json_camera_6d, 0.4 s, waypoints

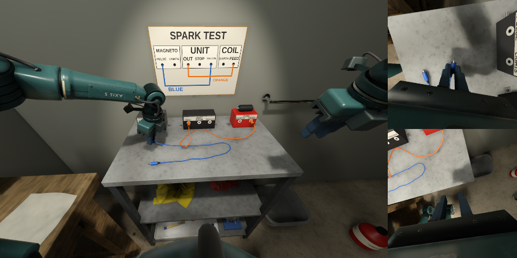R 302 9 326, 0 55 84, 100 0 0, 27. L -179 47 541, -25 73 64, 32 -56 77, 11. Camera 417, 0 -80 -60
{"right": {"position": [0.302, 0.009, 0.326], "rotation": [0.000, -0.836, 0.549, 1.000, 0.003, 0.004], "gripper": 0.027}, "left": {"position": [-0.179, 0.047, 0.541], "rotation": [-0.916, -0.389, 0.095, 0.317, -0.558, 0.767], "gripper": 0.011}}

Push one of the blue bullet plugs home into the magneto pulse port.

{"right": {"position": [0.302, 0.009, 0.326], "rotation": [0.000, -0.836, 0.549, 1.000, 0.003, 0.004], "gripper": 0.027}, "left": {"position": [-0.204, 0.026, 0.562], "rotation": [-0.693, -0.609, 0.387, 0.697, -0.426, 0.577], "gripper": 0.000}}
